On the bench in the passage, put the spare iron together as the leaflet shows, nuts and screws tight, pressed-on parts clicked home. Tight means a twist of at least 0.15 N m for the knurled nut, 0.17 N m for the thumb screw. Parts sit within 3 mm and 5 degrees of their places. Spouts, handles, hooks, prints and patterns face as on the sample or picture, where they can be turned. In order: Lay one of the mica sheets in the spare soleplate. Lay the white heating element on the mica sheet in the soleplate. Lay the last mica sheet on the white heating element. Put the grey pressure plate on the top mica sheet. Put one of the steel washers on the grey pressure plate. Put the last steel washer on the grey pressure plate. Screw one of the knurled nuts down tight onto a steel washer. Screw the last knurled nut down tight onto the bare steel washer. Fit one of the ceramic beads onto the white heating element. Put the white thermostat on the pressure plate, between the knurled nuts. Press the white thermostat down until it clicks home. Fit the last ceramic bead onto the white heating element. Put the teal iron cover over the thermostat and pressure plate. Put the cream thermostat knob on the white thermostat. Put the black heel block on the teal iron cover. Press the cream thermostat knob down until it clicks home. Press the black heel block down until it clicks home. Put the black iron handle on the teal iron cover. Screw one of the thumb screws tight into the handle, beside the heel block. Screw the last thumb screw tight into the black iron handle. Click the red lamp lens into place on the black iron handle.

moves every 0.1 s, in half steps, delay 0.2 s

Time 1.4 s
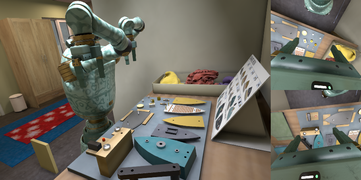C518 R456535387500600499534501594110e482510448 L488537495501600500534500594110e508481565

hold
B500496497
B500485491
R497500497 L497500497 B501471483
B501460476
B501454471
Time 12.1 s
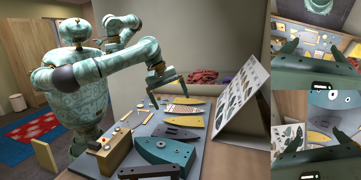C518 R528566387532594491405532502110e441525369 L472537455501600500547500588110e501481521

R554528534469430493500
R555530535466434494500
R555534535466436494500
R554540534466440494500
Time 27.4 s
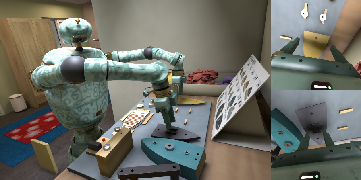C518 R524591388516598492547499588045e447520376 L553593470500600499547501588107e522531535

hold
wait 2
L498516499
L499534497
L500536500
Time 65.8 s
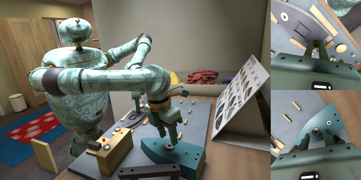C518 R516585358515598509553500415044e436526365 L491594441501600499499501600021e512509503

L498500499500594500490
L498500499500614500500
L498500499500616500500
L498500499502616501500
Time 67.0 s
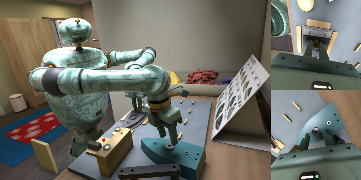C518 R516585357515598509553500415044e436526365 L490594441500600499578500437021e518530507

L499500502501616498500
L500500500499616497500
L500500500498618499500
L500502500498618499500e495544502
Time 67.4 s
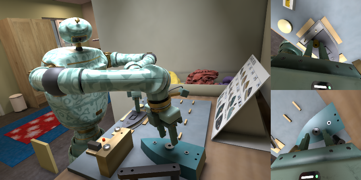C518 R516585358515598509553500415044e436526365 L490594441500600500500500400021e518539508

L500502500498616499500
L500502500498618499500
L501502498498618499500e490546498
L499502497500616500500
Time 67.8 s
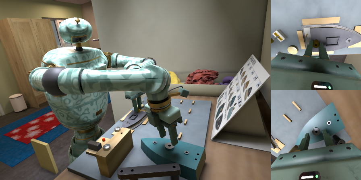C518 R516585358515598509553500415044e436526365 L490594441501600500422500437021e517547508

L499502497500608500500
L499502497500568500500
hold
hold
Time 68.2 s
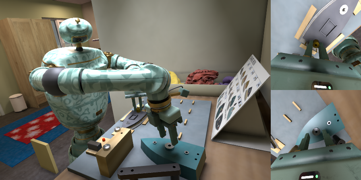C518 R516585358515598509553500415044e436526365 L491594442501600500401501513021e515555508

L497502497500500500500
hold
L497502497499504502500
L497502497499534502500e492520499
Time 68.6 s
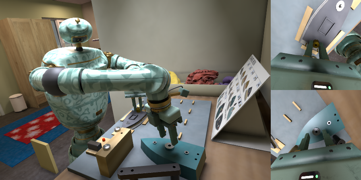C518 R516585358515598509553500415044e436526365 L491594442501600500402501518021e514556508

L497502497500564500500
L497502497499578502500
L497502497499582502500
L495502496499584502500e483534494
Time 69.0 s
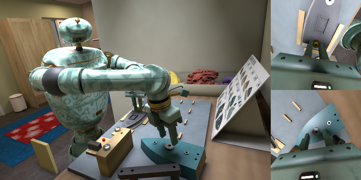C518 R516585358515598509553500415044e436526365 L491594441501600499413501549021e513559508

L495502496499576502500
L494502498499546502500
L494502498499516502516
hold
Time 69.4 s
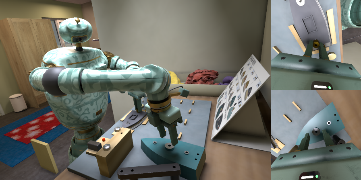C518 R516585358515598509553500415044e436526365 L491594441501600499453502588021e511564507

L496500499500500500500
hold
L497498501500492500500
L499498502500452500500
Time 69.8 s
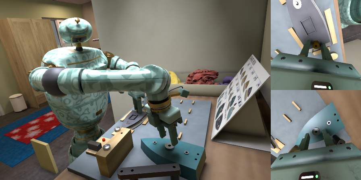C518 R516585358515598509553500415044e436526365 L491595441501600499457501590037e510565507

L499498502500410500500e513474505
L499500502500392500500
L499500502500388500500
L497498501498388499500
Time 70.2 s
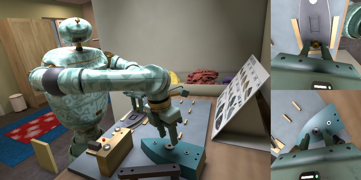C518 R516585358515598509553500415044e436526365 L491594441501600499421501562037e512562507

L497498501498390499500e512468502
L500498500500390500500
L500498500500388500500
L498498499500388500500
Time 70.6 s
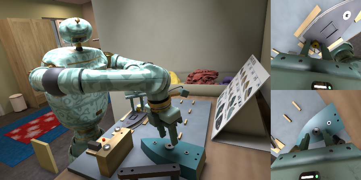C518 R516585358515598509553500415044e436526365 L490595441501600499402501482037e515554508

L497498501500390500500e506468500
L497498501498388499500
L498498499498388499500
L500498500500388500500
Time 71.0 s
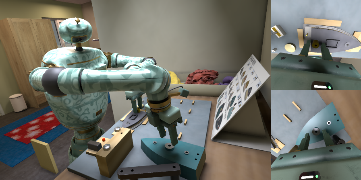C518 R516585358515598509553500415044e436526365 L490595441501600500449500414037e517546508

L500498500500388500500
L500498500499390502500
L500498500499390502500e500472500
L499500502500388500500
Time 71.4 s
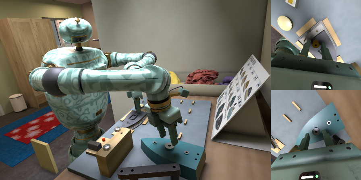C518 R516585358515598509553500415044e436526365 L490595441501600500531499405037e518537508

L497500501500388500500
L498498499500390500500
L500498500500388500500
L500498500500388500500
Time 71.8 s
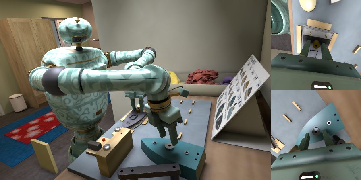C518 R516585358515598509553500415044e436526365 L490595441500600499592500460037e518530508

L500498500500388500500
L500498500500388500500
L499498502500390500500
L499498502498388499500
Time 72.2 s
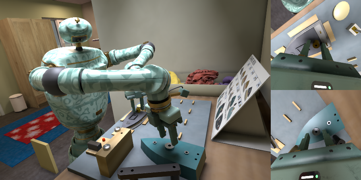C518 R516585358515598509553500415044e436526365 L491595441500600499590500543037e516521506

L499498502498388499500
L499498502499390502500
L499498502499396502500
L500498500500434500500
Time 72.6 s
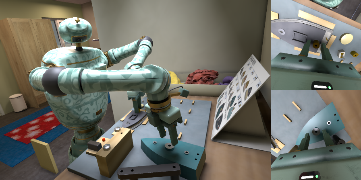C518 R516585358515598509553500415044e436526365 L490595441501600499528501596037e514512504

L500498500500478500476
hold
L499500502
hold
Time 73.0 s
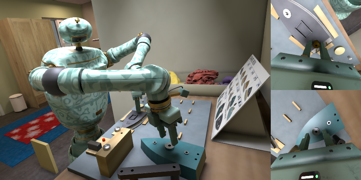C518 R516585358515598509553500415044e436526365 L491594441500600499488501599021e511507503

L500500500500510500500
L498500499500550500500
L498500499500594500500
L498500499500614500500
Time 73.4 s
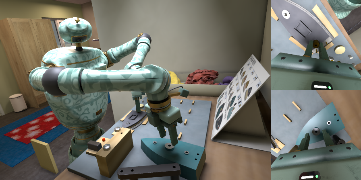C518 R516585358515598509553500415044e436526365 L491594441500600499496501600021e512508503

L498500499500618500500
L497500501500618500500
L497500501500618500500
L497500501500618500500
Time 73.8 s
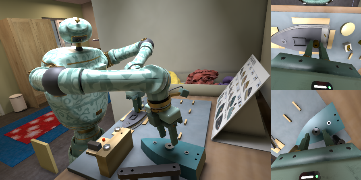C518 R516585358515598509553500415044e436526365 L491594441500600499572501569021e515516505

L497500501500618500500e509550505
L497502501500616500500
L497502501500616500500
L497502501500616500500
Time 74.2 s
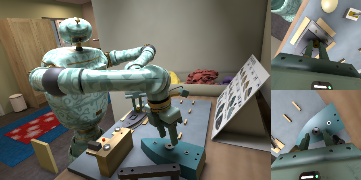C518 R516585358515598509553500415044e436526365 L490594441500600499599500487021e517525507

L497502501500618500500
L497502501500618500500
L497502501500618500500
L497502501500618500500
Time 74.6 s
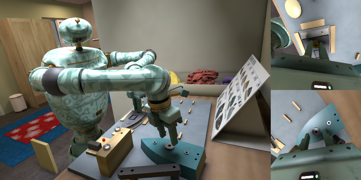C518 R516585358515598509553500415044e436526365 L490594441500600500553500415021e518534508

L497502501500618500500
L499502502500618500500e495544502
L499502502500608500500
L497502501500566500500
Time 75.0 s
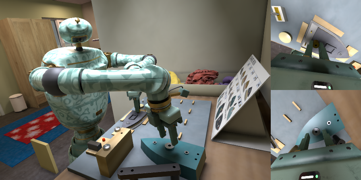C518 R516585358515598509553500415044e436526365 L490594441500600500466500406021e518541508

L497502501500524500500
hold
hold
L498502499500540500500
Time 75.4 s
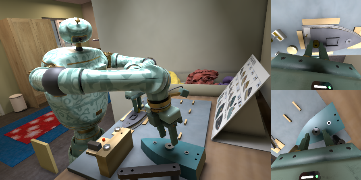C518 R516585358515598509553500415044e436526365 L490594441501600499431500427021e517547508

L497502501500580500500
L498502499500594500500e490538498
L498502499500596500500
L498502499500596500500
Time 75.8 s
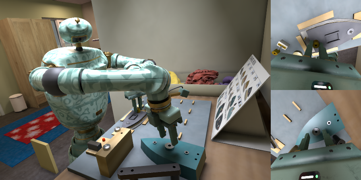C518 R516585358515598509553500415044e436526365 L491594441501600499409500459021e516549508

L498502499500596500500
L498502499500596500500e487538495
L498502499500596500500
L498502499500596500500
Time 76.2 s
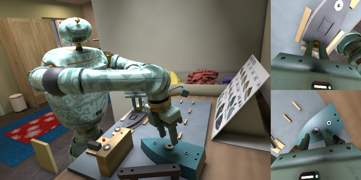C518 R516585358515598509553500415044e436526365 L491594441501600499405501530021e514556508

L496502499500590500500
L496502499500554500500
L496502501500518500500
hold
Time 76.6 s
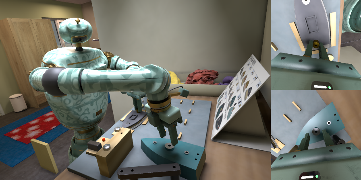C518 R516585358515598509553500415044e436526365 L491594441501600499444501583021e511563507

L496502501500500500500
hold
hold
L496502501500500500516
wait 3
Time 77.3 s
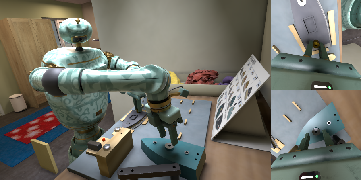C518 R516585358515598509553500415044e436526365 L491594441501600499447501585021e511564507

hold
hold
L500500500500474500500
L500500500500428500500e508482503
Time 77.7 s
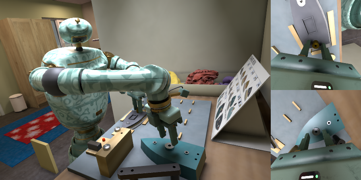C518 R516585358515598509553500415044e436526365 L491595441501600499447501585037e511564507

L499498502500398500500
L497498501500390500500
L497498501500388500500e514466503
L499498502500388500500
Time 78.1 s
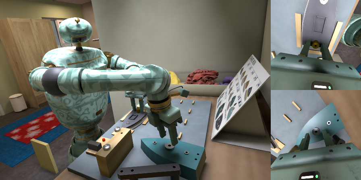C518 R516585358515598509553500415044e436526365 L491595441501600499415501552037e513560508

L500498500498388499500
L500498500498388499500
L497498501500388500500
L497498501500390500500e507468498
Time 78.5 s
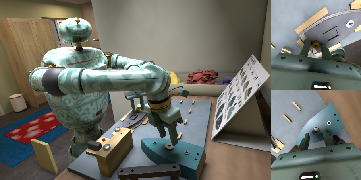C518 R516585358515598509553500415044e436526365 L491595441501600499408500460037e516552508

L500498500500390500500
L500500500500388500500
L500498500500388500500
L498498499500390500500
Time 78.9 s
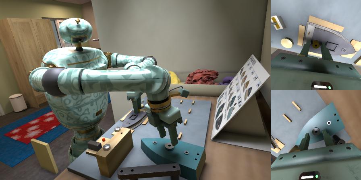C518 R516585358515598509553500415044e436526365 L490595441501600499469500405037e517544508

L498498499500388500500
L500498500500388500500e500472500
L500498500499390502500
L499500502499388502500
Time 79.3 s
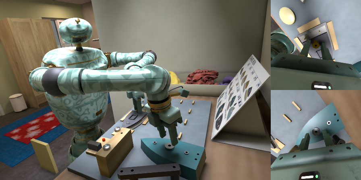C518 R516585358515598509553500415044e436526365 L490595441501600500551499414037e518535508

L500500500500388500500
L498498499500390500500
L498498499500390500500
L499498502500388500500
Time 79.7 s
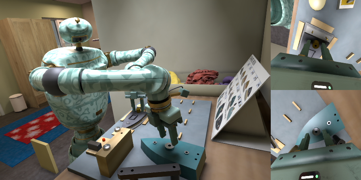C518 R516585358515598509553500415044e436526365 L491595441500600499598500481037e518528507

L501498503500388500500
L499498502500390500500
L500498500498390499500
L500498500498388499500
